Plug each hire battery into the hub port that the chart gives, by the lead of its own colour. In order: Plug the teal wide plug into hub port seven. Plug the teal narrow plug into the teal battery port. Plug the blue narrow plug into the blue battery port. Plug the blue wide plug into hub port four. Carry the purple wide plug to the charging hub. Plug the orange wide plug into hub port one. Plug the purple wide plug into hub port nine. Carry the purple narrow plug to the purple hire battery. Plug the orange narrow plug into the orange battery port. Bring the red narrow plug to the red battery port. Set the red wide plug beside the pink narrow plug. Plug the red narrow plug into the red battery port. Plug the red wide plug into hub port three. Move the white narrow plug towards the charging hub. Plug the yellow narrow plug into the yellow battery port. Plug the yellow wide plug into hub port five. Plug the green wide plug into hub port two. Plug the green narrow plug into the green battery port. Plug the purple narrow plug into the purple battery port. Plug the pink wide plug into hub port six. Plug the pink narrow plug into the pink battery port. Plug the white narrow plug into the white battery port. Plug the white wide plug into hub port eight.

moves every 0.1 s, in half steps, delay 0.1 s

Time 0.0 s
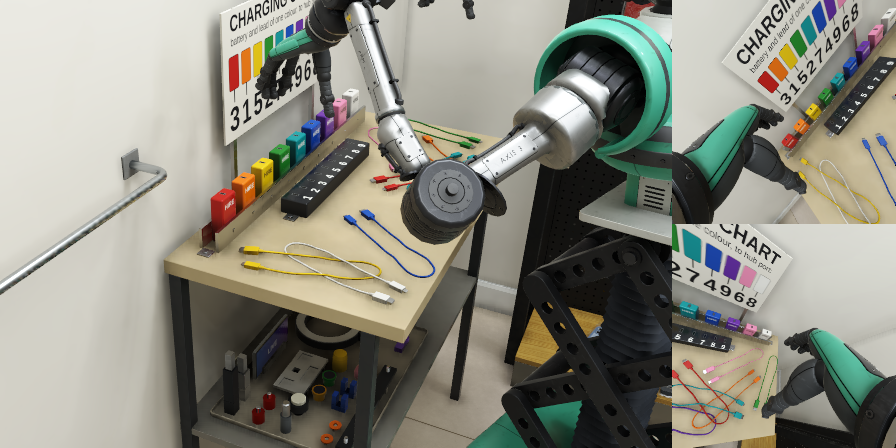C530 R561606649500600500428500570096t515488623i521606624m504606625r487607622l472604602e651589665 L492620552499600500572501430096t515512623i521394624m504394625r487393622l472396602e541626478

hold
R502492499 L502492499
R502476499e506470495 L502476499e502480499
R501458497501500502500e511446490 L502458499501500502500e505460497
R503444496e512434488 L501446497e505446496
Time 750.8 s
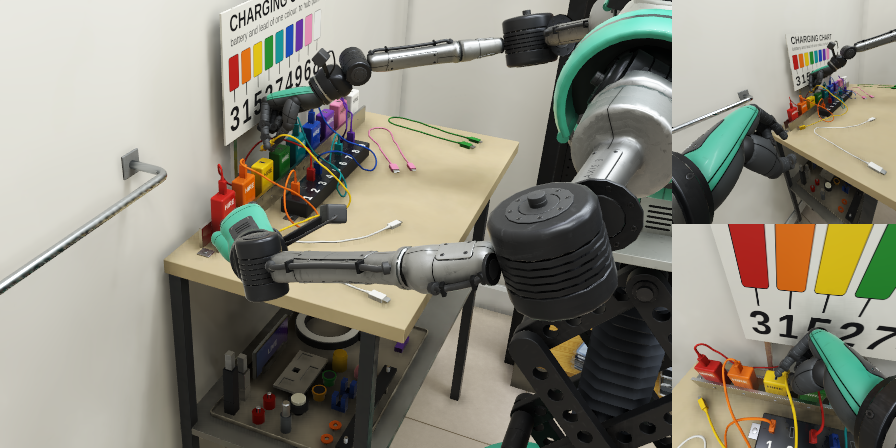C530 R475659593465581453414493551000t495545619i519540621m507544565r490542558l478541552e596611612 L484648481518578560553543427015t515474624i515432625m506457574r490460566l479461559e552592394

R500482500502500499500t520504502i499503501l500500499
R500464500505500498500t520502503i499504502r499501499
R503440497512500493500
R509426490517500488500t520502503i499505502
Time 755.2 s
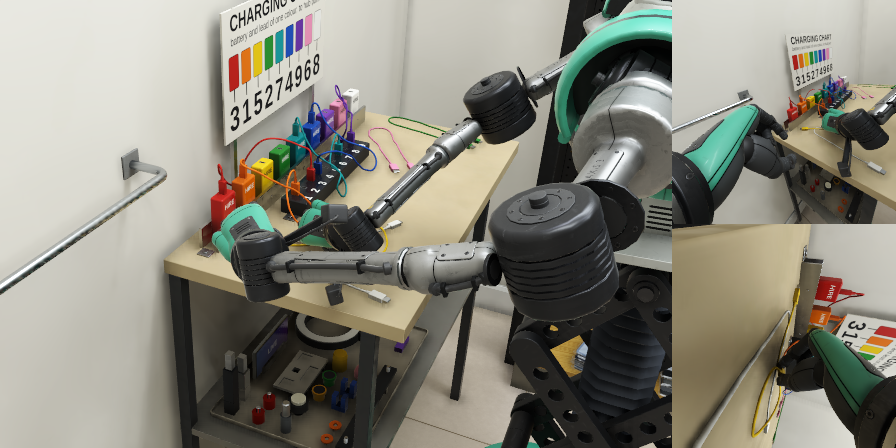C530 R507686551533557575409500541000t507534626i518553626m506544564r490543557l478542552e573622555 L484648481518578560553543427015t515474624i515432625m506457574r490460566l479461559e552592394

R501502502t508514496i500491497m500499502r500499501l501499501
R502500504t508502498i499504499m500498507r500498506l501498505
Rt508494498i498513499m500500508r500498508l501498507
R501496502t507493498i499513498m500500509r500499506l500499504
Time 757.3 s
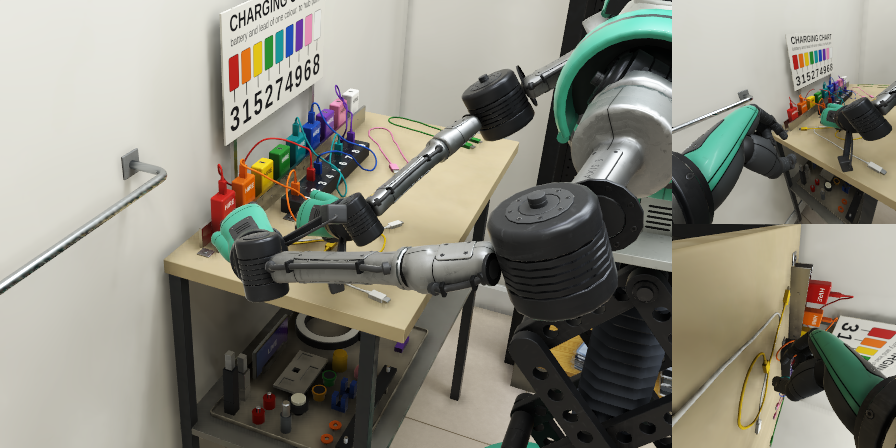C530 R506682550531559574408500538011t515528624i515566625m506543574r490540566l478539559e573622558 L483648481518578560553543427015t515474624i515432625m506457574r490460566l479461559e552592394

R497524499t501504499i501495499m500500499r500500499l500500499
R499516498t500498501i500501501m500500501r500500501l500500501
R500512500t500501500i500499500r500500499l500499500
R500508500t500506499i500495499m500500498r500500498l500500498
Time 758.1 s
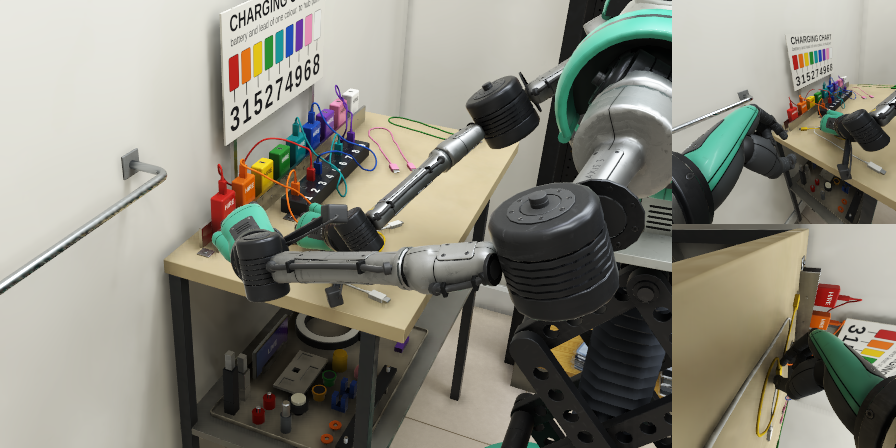C530 R505687549530560574407499538007t514531624i515563625m506543574r490540566l479539559e574624554 L484648481518578560553543427015t515474624i515432625m506457574r490460566l479461559e552592394

Rt502501501i500499501
Rt501505500i500496500
Rt501506500i500495500
Rt501507500i501493500
Rt501506500
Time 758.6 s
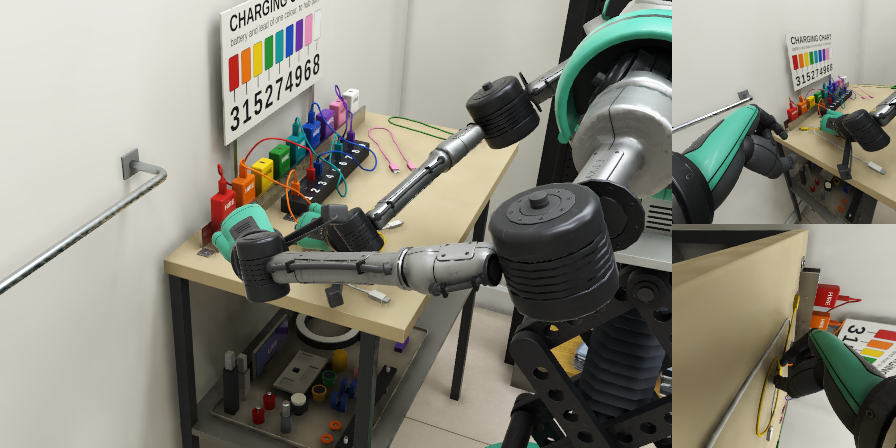C530 R505687549529560574407499538006t514531625i515563626m506543575r490540566l478539560e574624554 L484648481518578560553543427015t515474624i515432625m506457574r490460566l479461559e552592394

Rt501506499i501492499
Rt502507498i502490497m500500499
Rt502516494i503480493m500500497r500500498l501501498
Rt504525489i506471487r500500497
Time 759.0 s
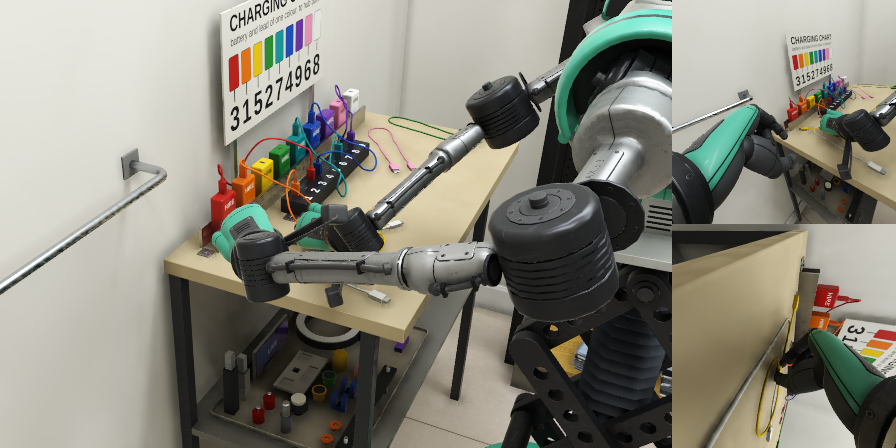C530 R505687549529560574407498538001t514536625i515561627m506543574r490540566l478539560e574624554 L484648481518578560553543427015t515474624i515432625m506457574r490460566l479461559e552592394

R503508503t503526488i506470485m500500497l501501497
R503506503i506469485m500500497r500500497
R505498502t503525489m500500497r500500497l500500498
R505490502i506469486m500500497r500500497l500500498
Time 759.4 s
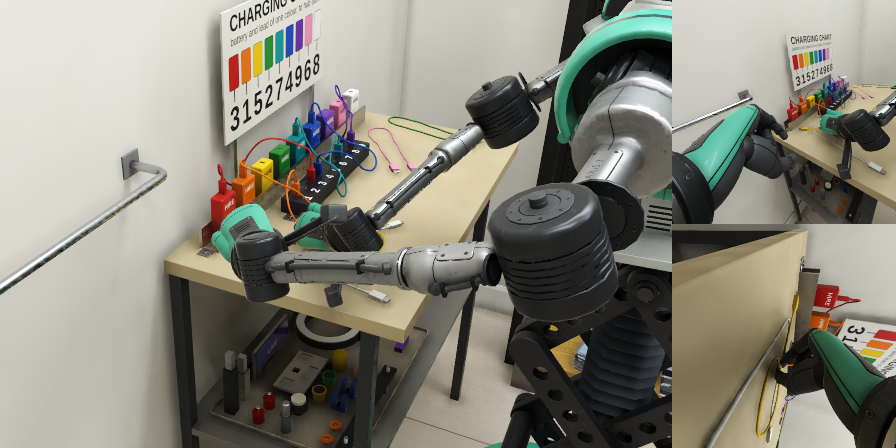C530 R505687549529560574407498538000t514538624i515560626m506543571r490540563l479540557e574624554 L484648481518578560553543427015t515474624i515432625m506457574r490460566l479461559e552592394

R501482502m500500497r500500497l500500498
R500478500t504519493i504477491m500500497l500501498
R502472499t503512496i502484494m500500497r500501497l500501498
R501470502m500500497l500501498
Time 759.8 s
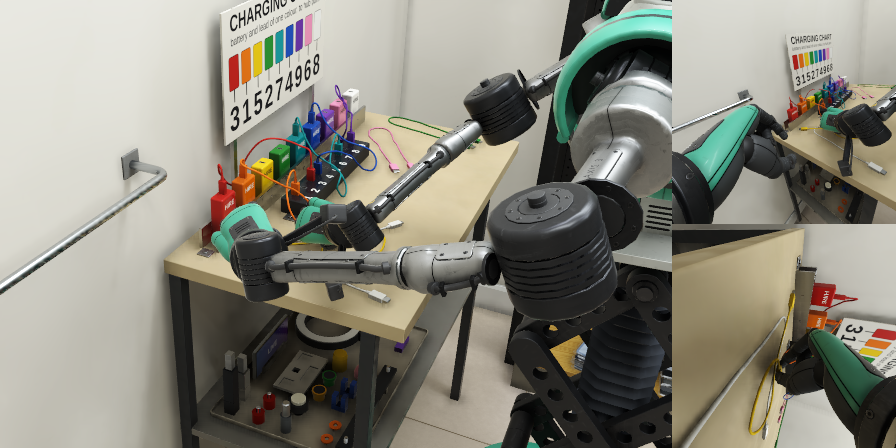C530 R506684549530560574407499538000t513537624i516559626m507544567r490540559l479540554e574623557 L483648481518578560553543427015t515474624i515432625m506457574r490460566l479461559e552592394

R500480500m500500497l500501498
R500494500i503485495m500501498r500501499
hold
hold
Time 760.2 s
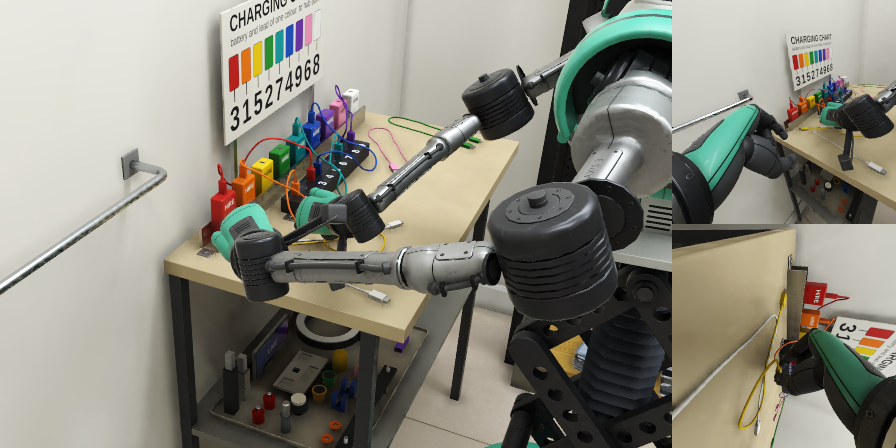C530 R506680549530560574407499538000t514536625i516558626m507544564r490541557l478542552e573622559 L484648481518578560553543427015t515474624i515432625m506457574r490460566l479461559e552592394

Rr499501499
hold
hold
R500484500496500502500
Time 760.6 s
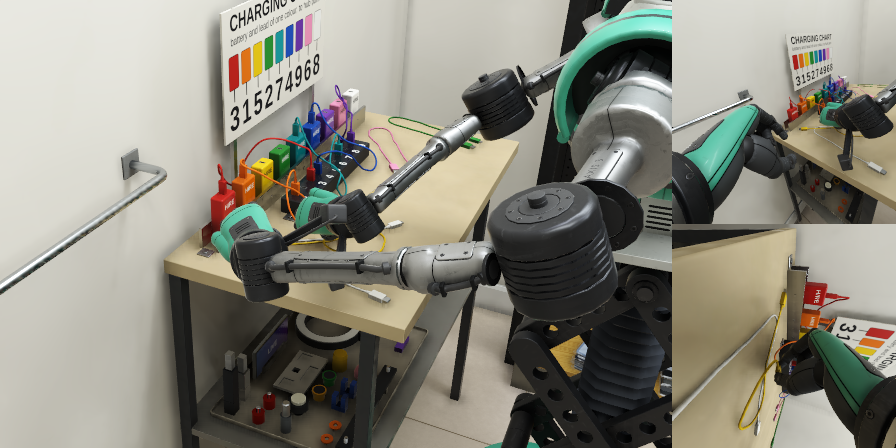C530 R506680549530560574407500538001t514536625i517558626m507545563r490542556l478542551e573622559 L484648481518578560553543427015t515474624i515432625m506457574r490460566l479461559e552592394

R503468501493500503500
R509452505487500506500t503515496i501485495r500501500e497486552
R514446507480500509500
R522450510474502511500t504516495i502484494
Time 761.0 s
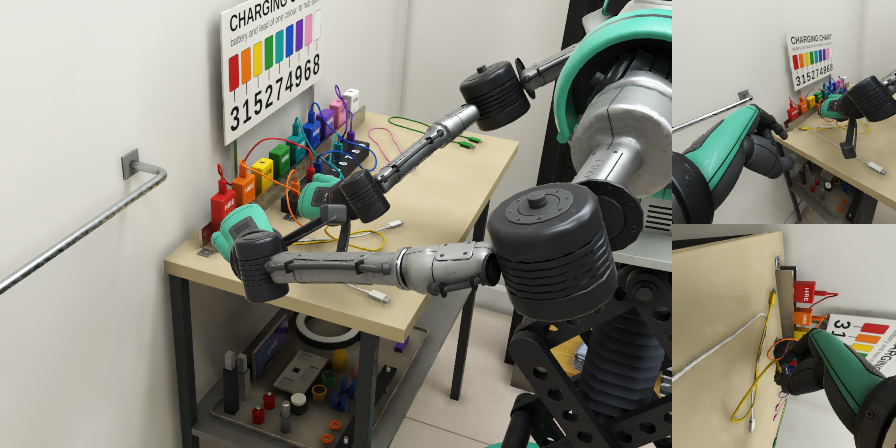C530 R506673549528567569407499538001t514536625i516558626m507545563r490543556l478542551e573621565 L483648481518578560553543427015t515474624i515432625m506457574r490460566l479461559e552592394

R530458513469504514500t504519493i503481493
R535466515467504514500t504521491i504478491
R535470515468502516500t503524490i504476490
R531474517468502516500t504526489i505474488
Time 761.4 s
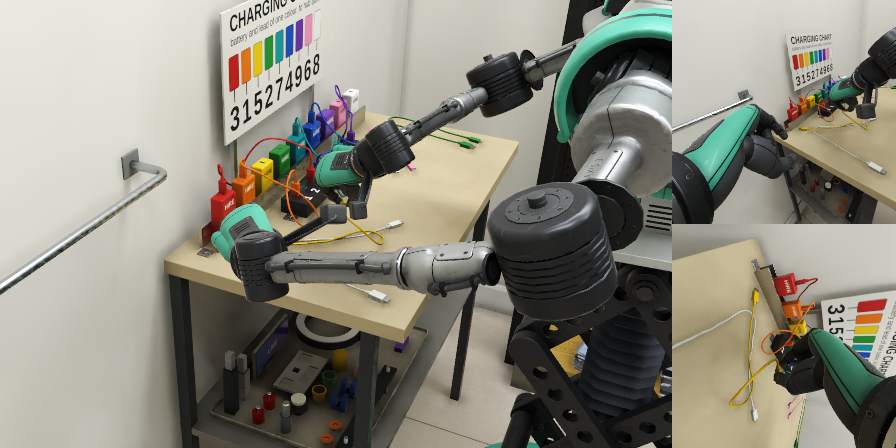C530 R512665552520583552408498540000t515536625i516558626m507545563r490543556l478542551e578622581 L483648481518578560553543427015t515474624i515432625m506457574r490460566l479461559e552592394

R526474519465502515500t504528488i505471486
R511474526465502515500e544504559
R495474533466502517500
R482474538468502516500t505525490i505475489m500501499
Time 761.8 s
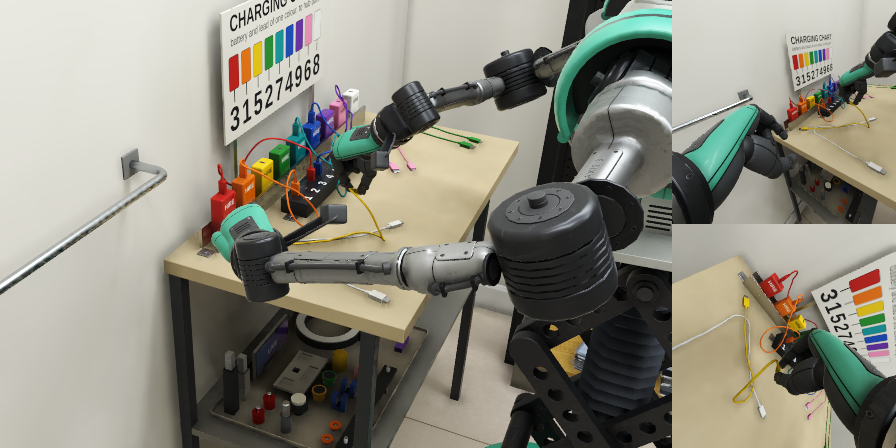C530 R516660555509595529409496541000t514537625i516558626m507545563r490543556l478542551e587624594 L484648481518578560553543427015t515474624i515432625m506457574r490460566l479461559e552592394

R477474543468500516500t504517494i503482493r500500499l500500499
R474474544466500517500t503514495i502486495
R472476545466500517500
R462476547466500517500
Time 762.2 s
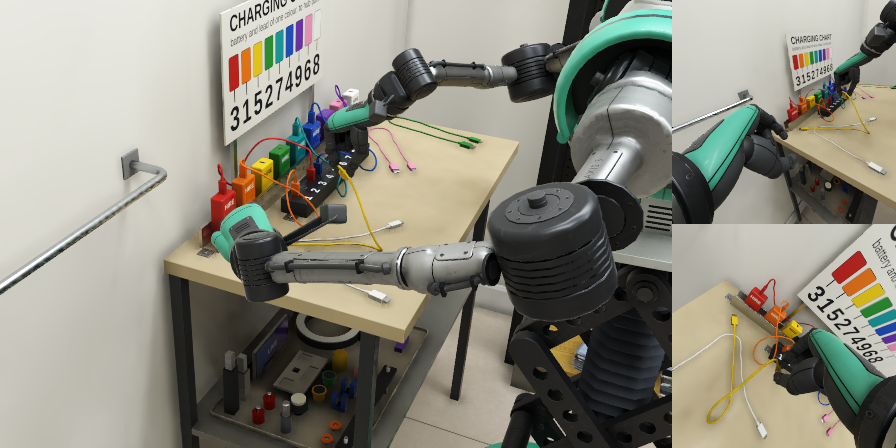C530 R511655562499600509410495543001t515536625i516558626m507546562r490543555l478542551e597624604 L483648481518578560553543427015t515474624i515432625m506457574r490460566l479461559e552592394

R451478552467502519500e529490527
R436478559469502518500t502516494i503484494
R425478563469500518500t502519493i503481493
R418480567469500518500t503522492i504479492
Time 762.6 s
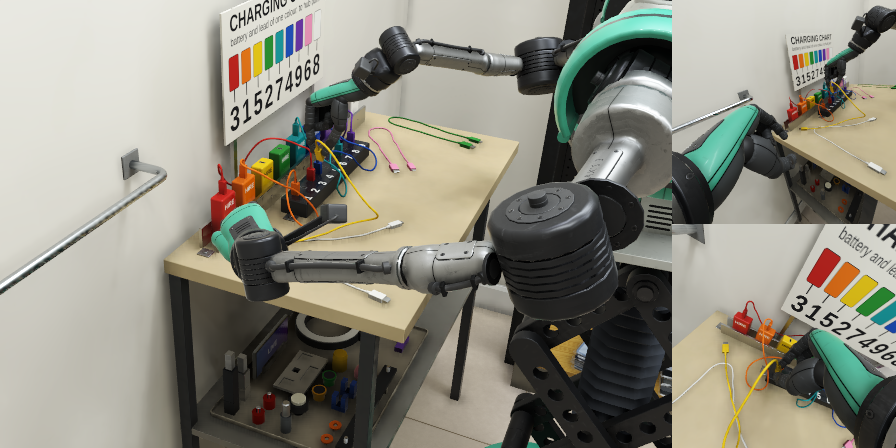C530 R500650572486598485411494544001t515536625i516558626m507546562r490543555l478542550e603622609 L484648481518578560553543427015t515474624i515432625m506457574r490460566l479461559e552592394

R417480565470500517500t503524491i504477490
R420484561472500517500t503526489i504474488
R428490556473500518500t505528488i502471485
R447508543478502514500i502471486
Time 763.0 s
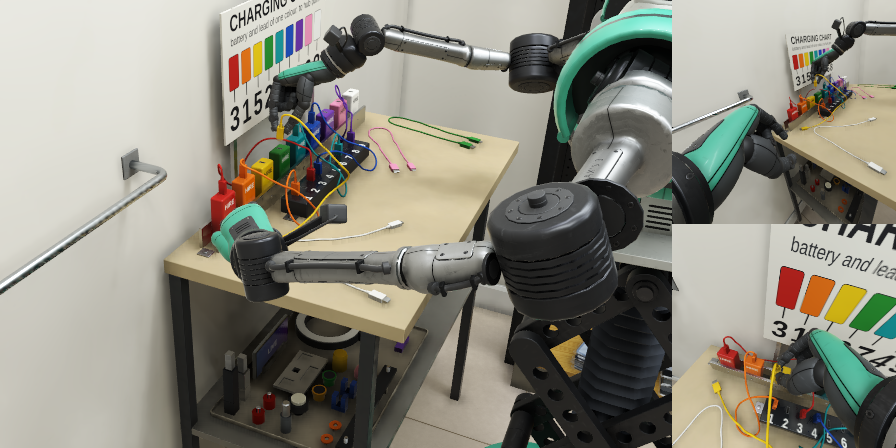C530 R481646587474588461411493546000t512537624i518558626m507546562r490543555l478542550e599621608 L484648481518578560553543427015t515474624i515432625m506457574r490460566l479461559e552592394

R465526529485502511500t509527488
R483542512490500507500i505472487
R495548502493500505500
R499538498t508525490i504475489
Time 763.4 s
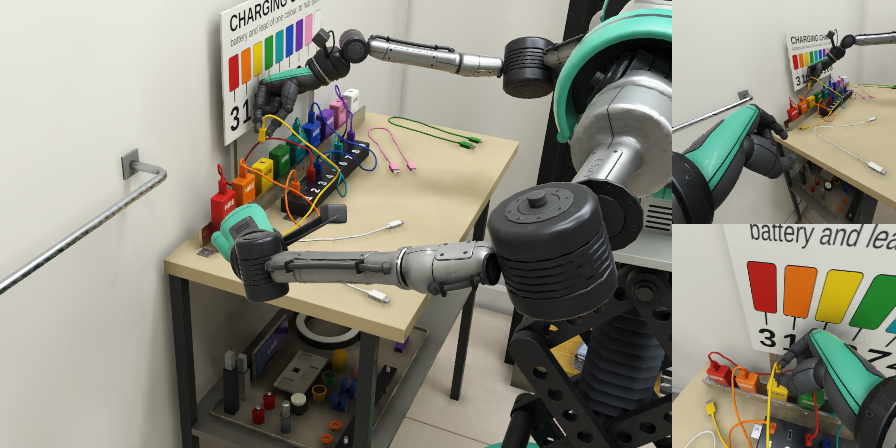C530 R474652592468582452412492547000t513537624i516558626m507546562r490543555l478542550e596622605 L483648481518578560553543427015t515474624i515432625m506457574r490460566l479461559e552592394

R502526499498500501500t507517494i503483493
R502512499t505514495i502486495
R500504500t502514495
hold
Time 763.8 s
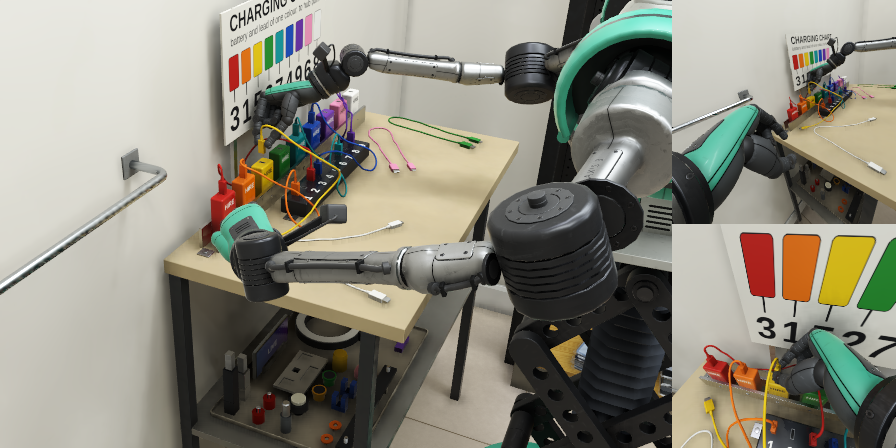C530 R474656591467581451412492547001t518536625i516558626m507546562r490543555l478542550e597624604 L484648481518578560553543427015t515474624i515432625m506457574r490460566l479461559e552592394

hold
hold
hold
hold
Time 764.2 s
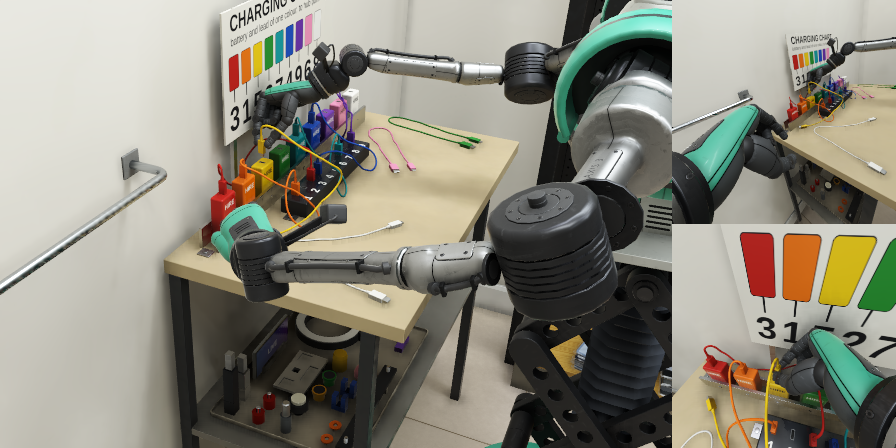C530 R474656592467581451412492547001t517536625i516558626m507546562r490543555l478542550e596624604 L483648481518578560553543427015t515474624i515432625m506457574r490460566l479461559e552592394

Rt500515495
hold
hold
hold
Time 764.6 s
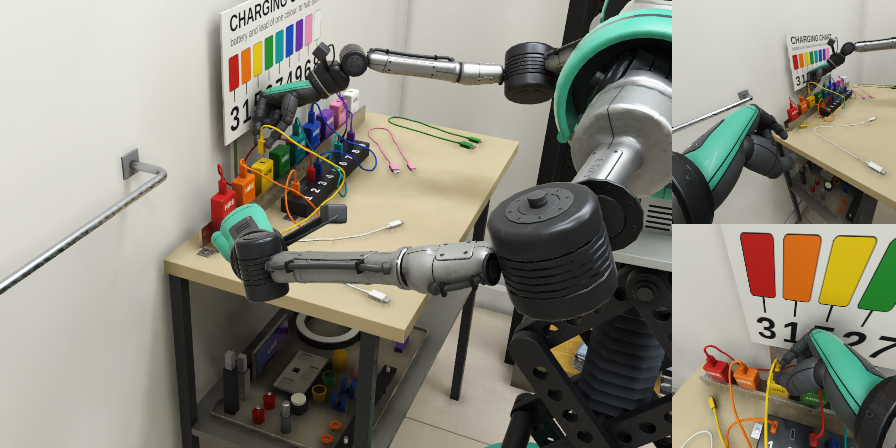C530 R474656592467581451412492547001t516536625i516558626m507546562r490543555l478542550e596624604 L484648481518578560553543427015t515474624i515432625m506457574r490460566l479461559e552592394

hold
R503510501502488505500t500515495i503484494
R503520503506480508500e502496505
R504520505505486507500
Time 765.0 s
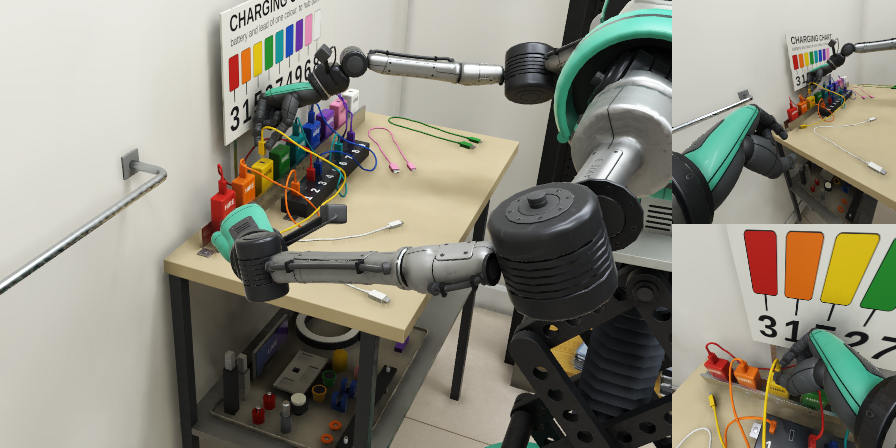C530 R474658592468581450410490542001t516536625i516558626m507546562r490543555l478542550e596624604 L484648481518578560553543427015t515474624i515432625m506457574r490460566l479461559e552592394

R501512502t501516495
R500508500t502516495
R499506498
R500508500t503520493i503482493
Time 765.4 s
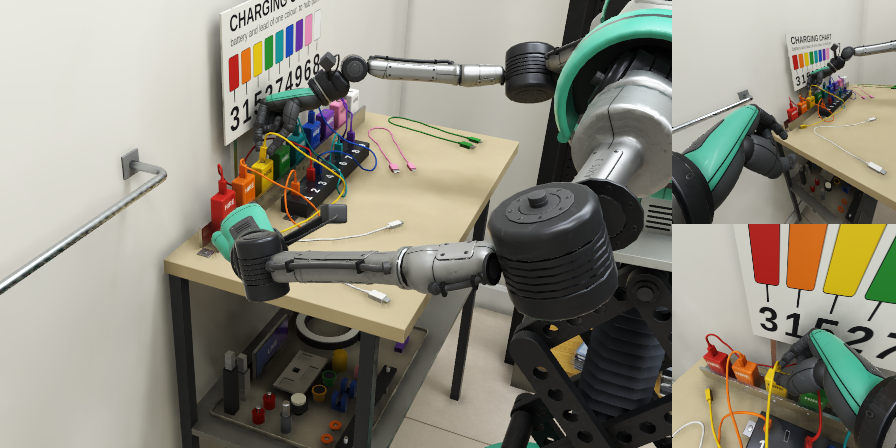C530 R475660592468581450408487538001t515535625i516558626m507546562r490543555l478542550e597624604 L484648481518578560553543427015t515474624i515432625m506457574r490460566l479461559e552592394

R500510500t503522492i503479492
Rt503525490i503476490
Rt504527488i504473487
Rt504530487i505471486
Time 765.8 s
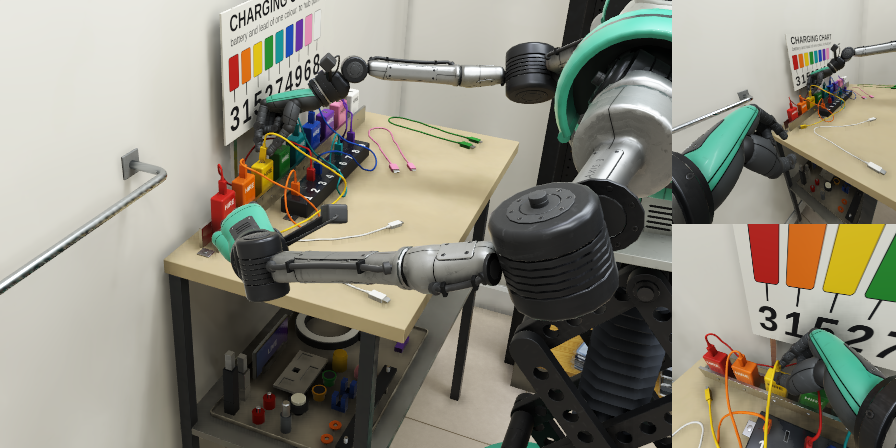C530 R475660592468581450408487538000t515536625i516558626m507546562r490543555l478542550e597624604 L484648481518578560553543427015t515474624i515432625m506457574r490460566l479461559e552592394

Rt504531486i506469485
hold
hold
hold
R499508498499502498500t505533484i507468483
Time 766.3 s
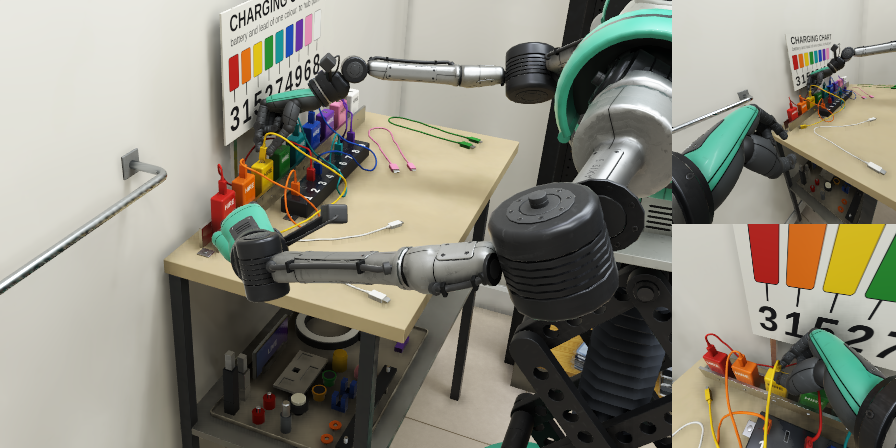C530 R475660592468581450408487538000t515536625i516558626m507545562r490543555l478542550e597624604 L484648481518578560553543427015t515474624i515432625m506457574r490460566l479461559e552592394

R497508497499504498500
R497508497499506498500t504533484i507467483
R498508496499506498500
hold
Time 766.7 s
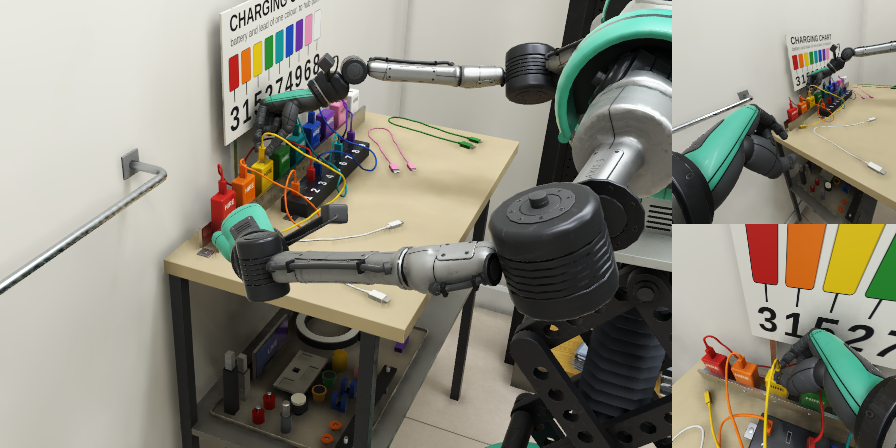C530 R474660592467580451410487541000t516536625i516558626m507546562r490543555l478542550e597624604 L484648481518578560553543427015t515474624i515432625m506457574r490460566l479461559e552592394

R499508498502502499500
hold
hold
hold
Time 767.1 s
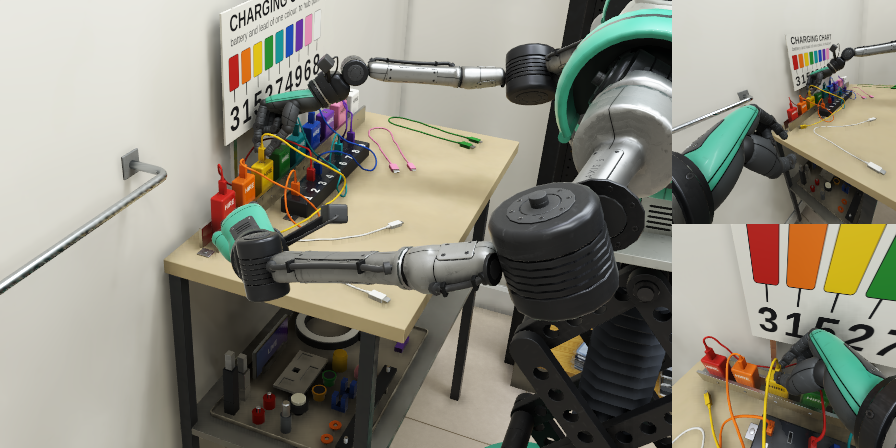C530 R474660592466581452410487542000t516537624i516558626m507546562r490543555l478542550e597624604 L484648481518578560553543427015t515474624i515432625m506457574r490460566l479461559e552592394

R498510501
hold
R498512501
hold
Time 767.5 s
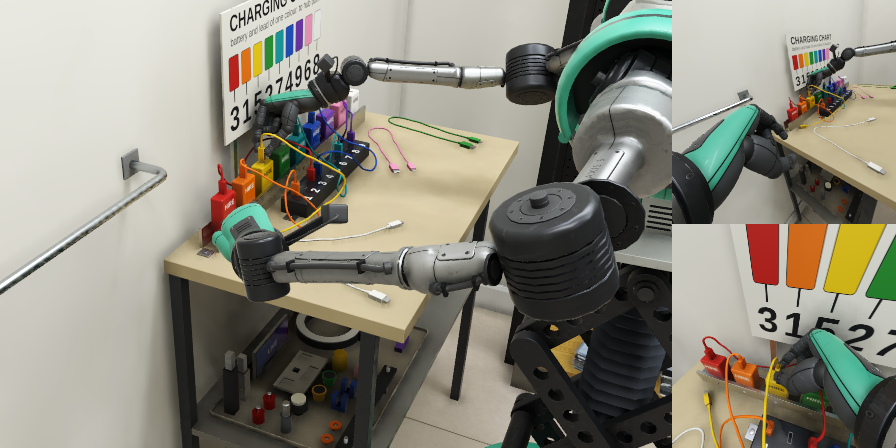C530 R474660592466581452410487542000t516537624i516558626m507545562r490543555l478542550e597624603 L484648481518578560553543427015t515474624i515432625m506457574r490460566l479461559e552592394

R498512501
hold
hold
hold
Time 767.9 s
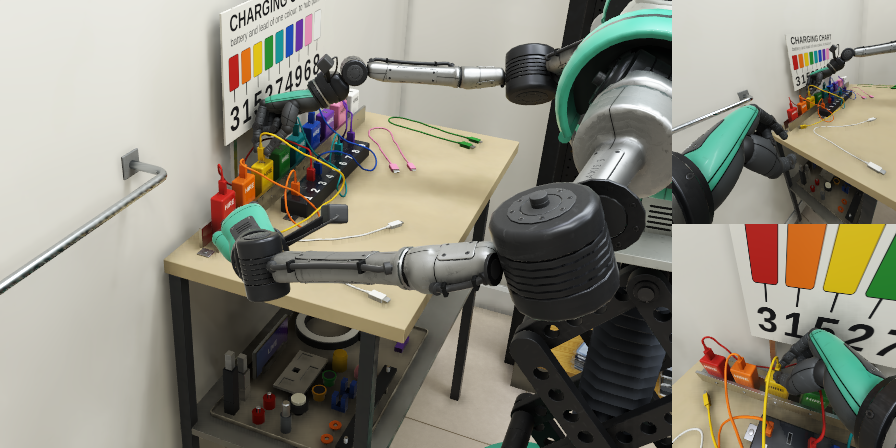C530 R474661592466581452410487542000t517537624i516558626m507546562r490543555l478542550e596624603 L484648481518578560553543427015t515474624i515432625m506457574r490460566l479461559e552592394

Rt501532485i507466482
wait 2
R500506500 L498502516498502496500
R500502500 L500506535497506493500
R500498500 L501510563494510487500
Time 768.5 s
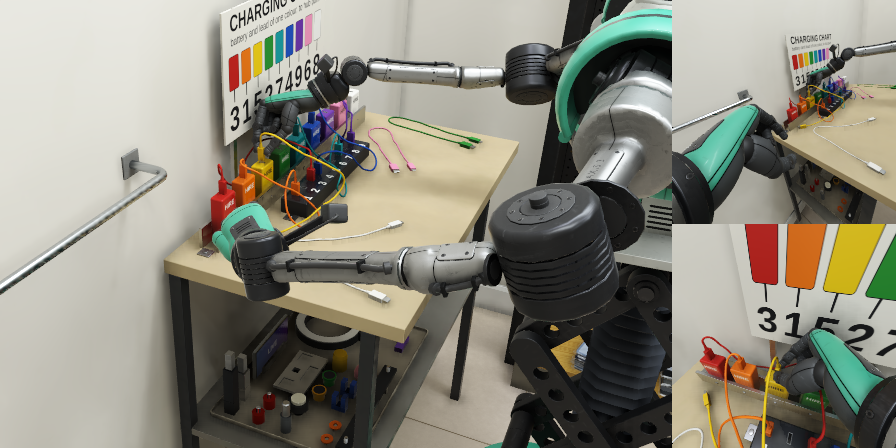C530 R474660592466581452410487542000t516537624i516558626m507546562r490543555l478542550e597624603 L484648482519578559553542427015t515474624i515432625m506457574r490460566l479461559e551593394

R500494500 L503514586491514484500
Rt502529487i506469485 L505516601490516482500
R503496501t501521492i504477490 L505516607489516481500
Rt503516495i503482493 L504518609489516481500e440540583
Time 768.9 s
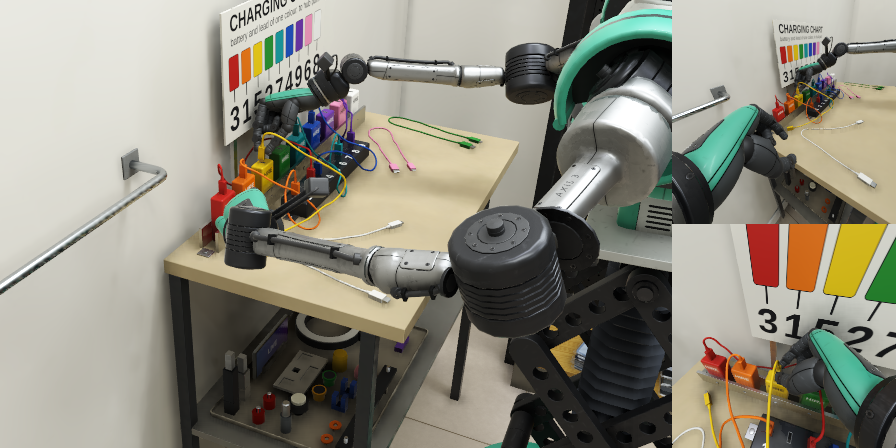C530 R474660592466581452410488542000t513537624i516558626m507546562r490543555l478542550e597624604 L485651498533578553550533420015t515474624i515432625m506457574r490460566l479461559e544604403

Rt506515495 L506518609489516481500e442530591
L506518609489516481500e445526603
Rt507517495i502483494 L506518609489518479500e451522613
L506518609489518479500e457516626
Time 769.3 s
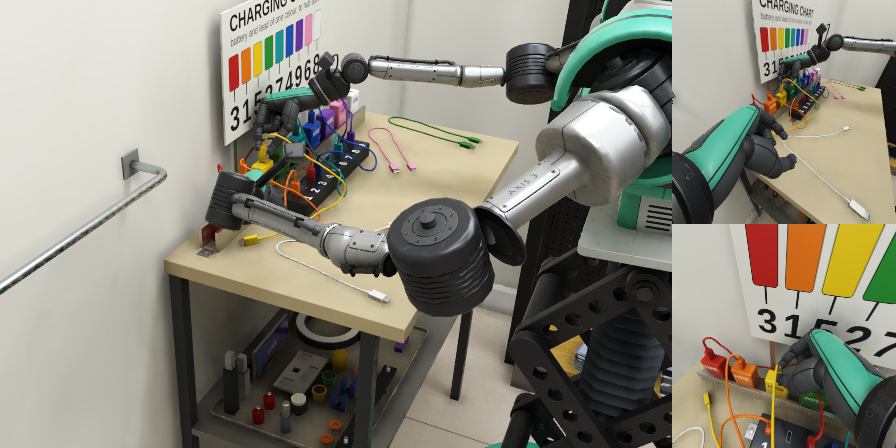C530 R474659592466581452410488542001t511536624i516557626m507546562r490543555l478542550e597624604 L487655521551575542544519412015t515474624i515432625m506457574r490460566l479461559e531612423

L506518609491516480500e466508633
L505516607492514482500
L505516596491514484500
L505512572493512488500
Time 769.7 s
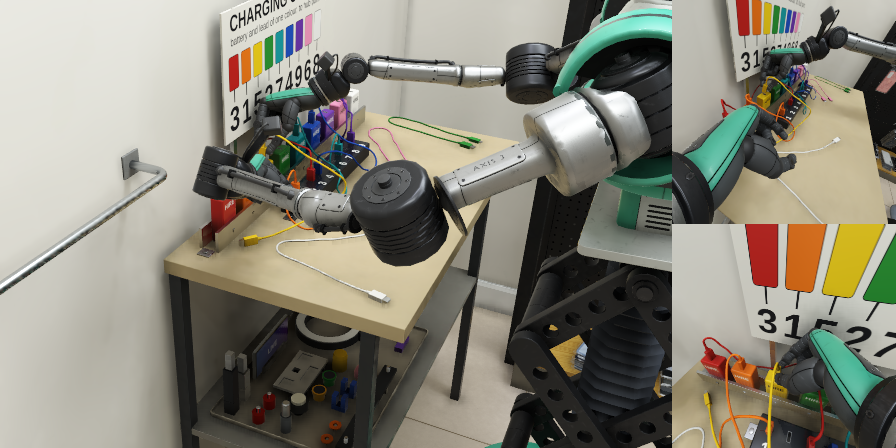C530 R474660592466581452410488542001t513536625i516558626m507546562r490543555l478542550e597624604 L489659543567568529534506406015t515474624i515432625m506457574r490460566l479461559e524614452

L503508547494506492500
Rt505518494 L501506522498502496500
L501502506
hold
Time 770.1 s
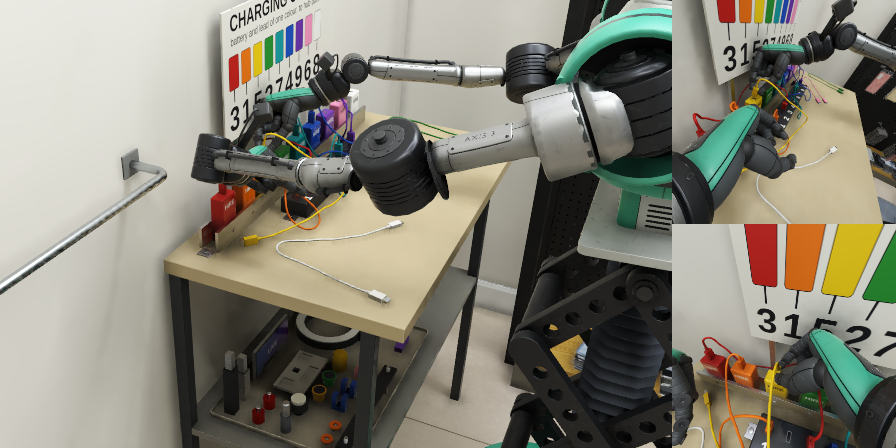C530 R474660592466581452410488542001t513536625i516558626m507546562r490543555l478542550e597624604 L490660554573564522529500404015t515474624i515432625m506457574r490460566l479461559e525611473

hold
hold
hold
R500500500497512493500
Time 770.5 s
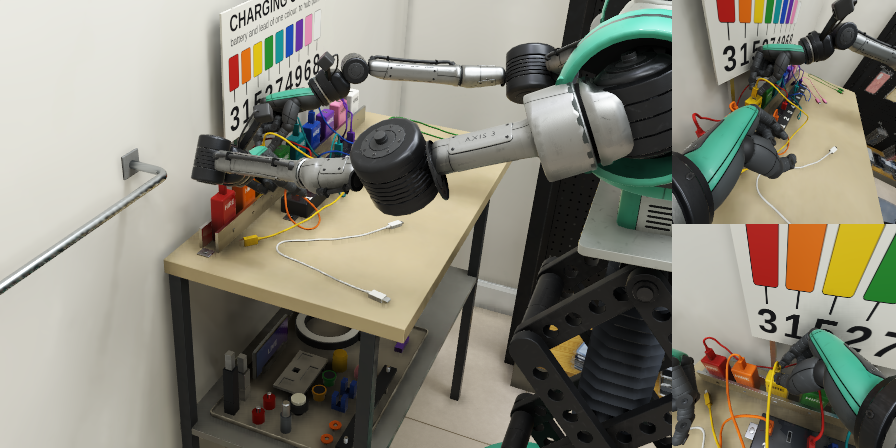C530 R474660592466581452410488542001t514535625i516558626m507545562r490543555l478542550e597624604 L490660555573564522529501404015t515474624i515432625m506457574r490460566l479461559e525611473

R502500499494522487500
R502500499495518489500t504520493i503482493
Rt504518494i503484494
R500504500
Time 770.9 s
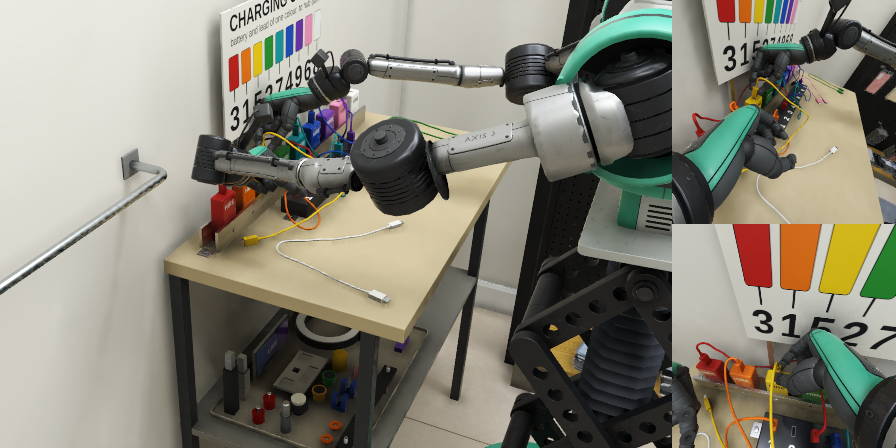C530 R474660592466581453414494551001t514535625i516558626m507545562r490543555l478542550e597624603 L490660555573564522529501404015t515474624i515432625m506457574r490460566l479461559e525611473

R500506500
R500506500
R500506500t504521492i502481492
R500508500t504525490i503477490
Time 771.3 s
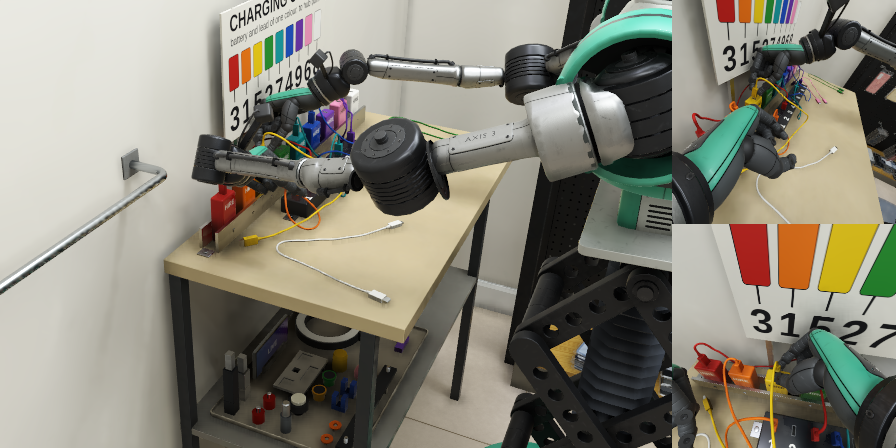C530 R474660592466581453415495552001t515535625i517558626m507546562r490543555l478542550e596624603 L490660555573564522529501404015t515474624i515432625m506457574r490460566l479461559e525611472

R502510499t504528488i503474488
Rt505530486i506472486
Rt505533484i506469484
Rt505534484i506467483
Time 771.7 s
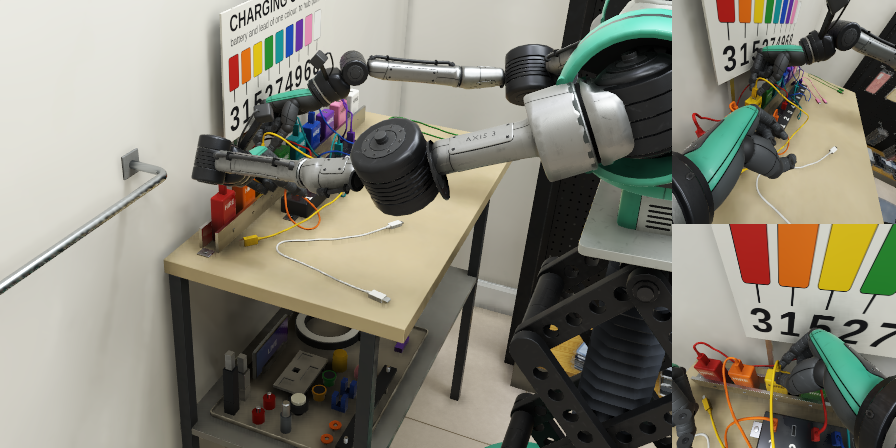C530 R474660592466581453415494552000t516536625i516558626m507546562r490543555l478542550e597625603 L490660554573564522529501404015t515474624i515432625m506457574r490460566l479461559e525611472

Rt505533484
hold
hold
R500504500
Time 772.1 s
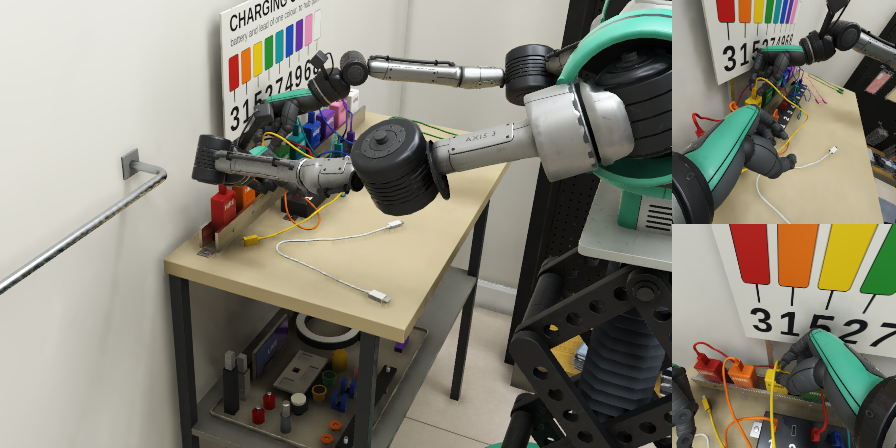C530 R475660592466581453415494552000t516537625i516558626m507546562r490543555l478542550e597625603 L490660554573564522529501404015t515474624i515432625m506457574r490460566l479461559e525611472

R499500498
R499498498502496499500
R498496496504494498500
Rt504526489i505474488
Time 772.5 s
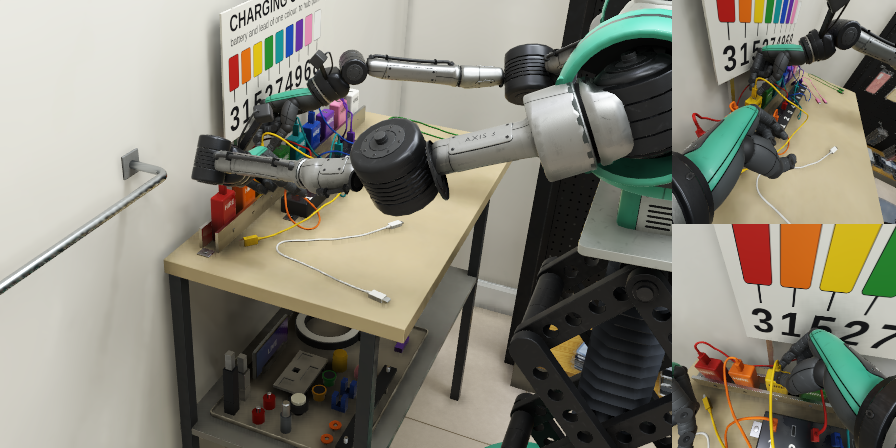C530 R474660592467582453414494550000t515537625i516558626m507546562r490543555l478542550e596624603 L490660555573564522529501404015t515474624i515432625m506457574r490460566l479461559e525611472

R501498497502496499500t503518493i503481493
R502502499t503517494i503483494
R500504500
R500506500t502516494
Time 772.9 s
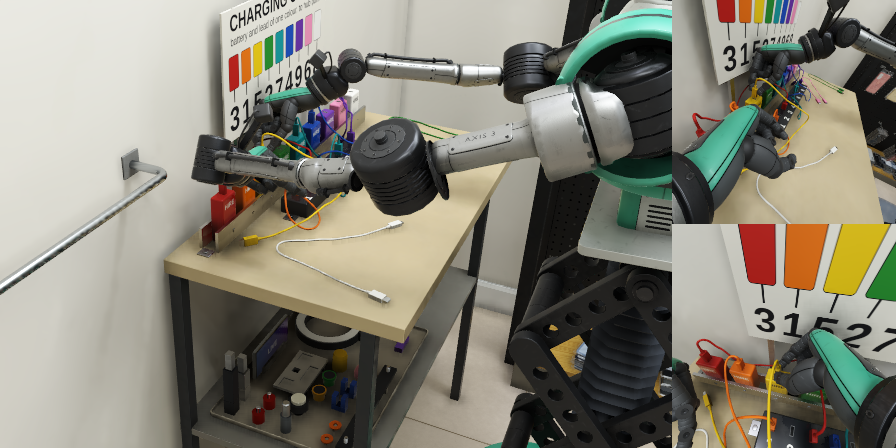C530 R474660592469583453413494548001t516537625i516559626m507546562r490543555l478542550e596624603 L490660555573564522529501404015t515474624i515432625m506457574r490460566l479461559e525611472

R500508500t502520493i503479492
Rt503523491i504476490
R501508497t503526489i505473488
Rt503529487i506470486
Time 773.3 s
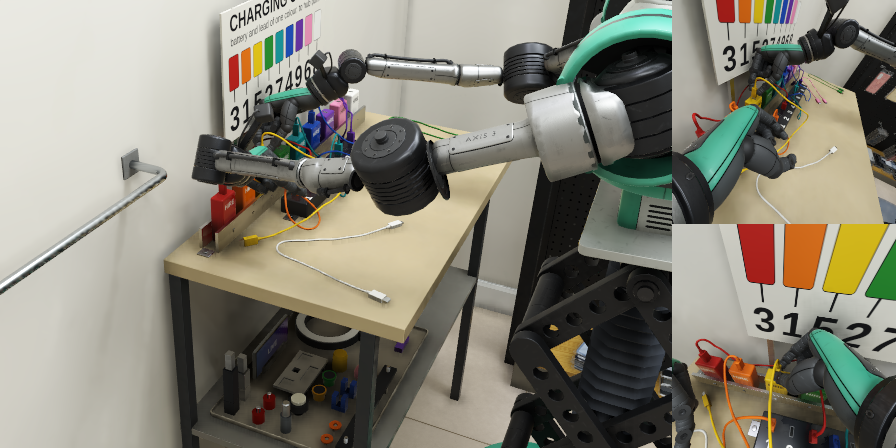C530 R474660592468583453413494548000t516537625i516558626m507546562r490543555l478542550e596624603 L490660554573564522529501404015t515474624i515432625m506457574r490460566l479461559e525611472

Rt504532485i507468484
Rt504533484i507466482
hold
hold
R502502499
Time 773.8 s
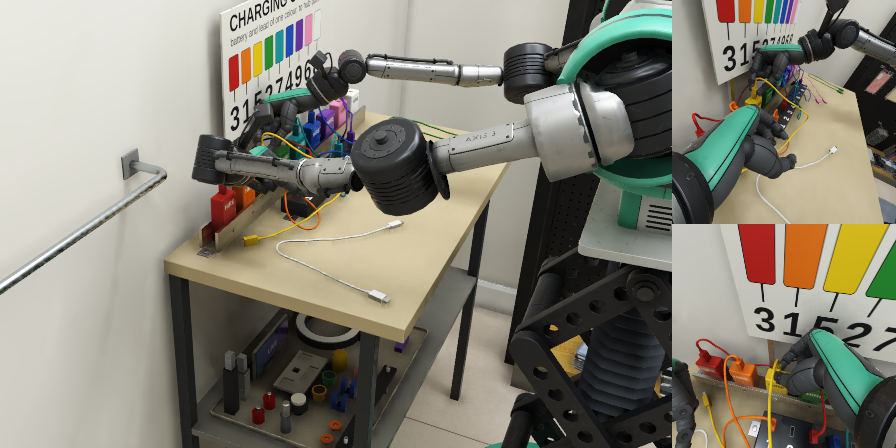C530 R474660592468583453413494549000t515537624i516558626m507546562r490543555l478542550e596624603 L490660554573564522529501404015t515474624i515432625m506457574r490460566l479461559e525611473

R502498499
R500496500
R499494498
Rt504530486i506469485
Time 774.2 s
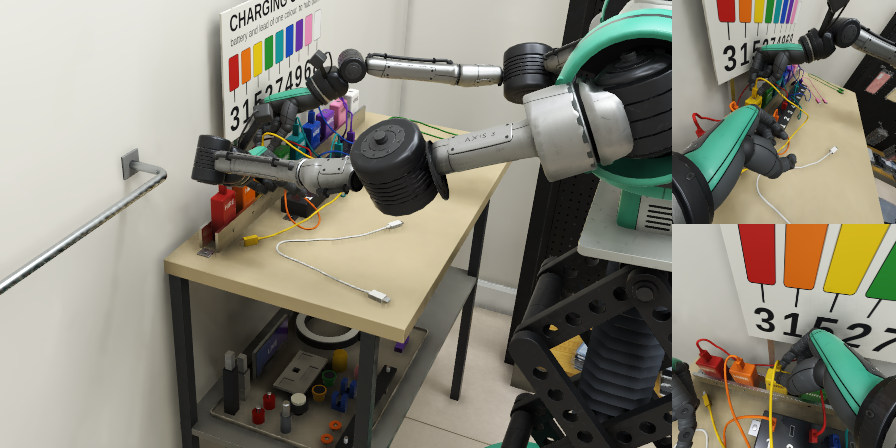C530 R474660592469583453413494548000t515537624i516558626m507546562r490543555l478542550e596624603 L490661555573564522529501404015t515474624i515432625m506457574r490460566l479461559e525611472

R501496497t503522491i504477490
Rt502516494i503483493
hold
Rt504516494
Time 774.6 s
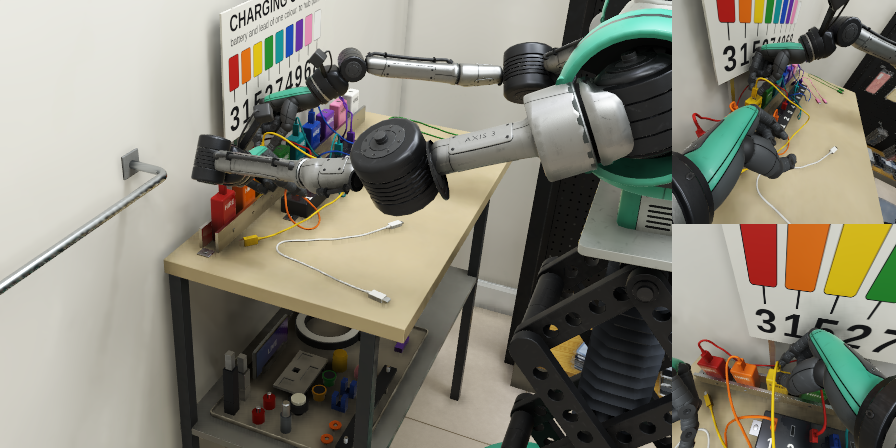C530 R474660591469583453413494548000t514537624i518558626m507546562r490543555l478542550e596624603 L490660555573564522529501404015t515474624i515432625m506457574r490460566l479461559e525611472

Rt504517494i502483494
hold
hold
hold
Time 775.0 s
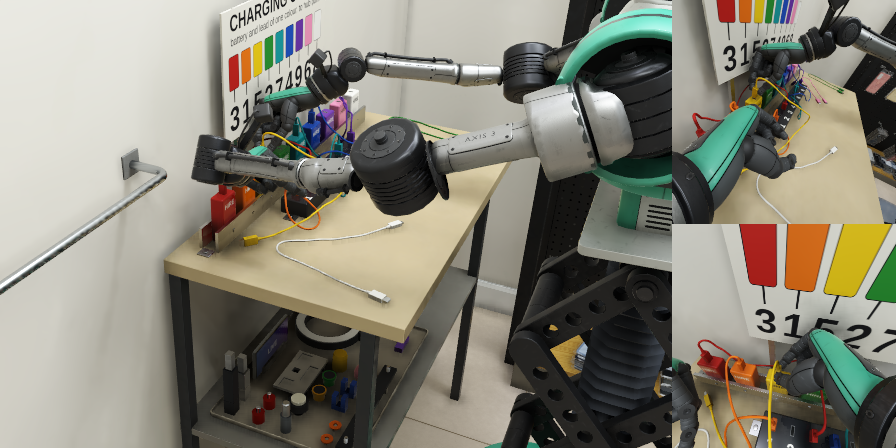C530 R474660592469583453413494548001t514536624i516558626m507546562r490543555l478542550e596624603 L490660555573564522529501404015t515474624i515432625m506457574r490460566l479461559e525611472

R501500497500504500500
R501500497500506500500
R501502497
hold
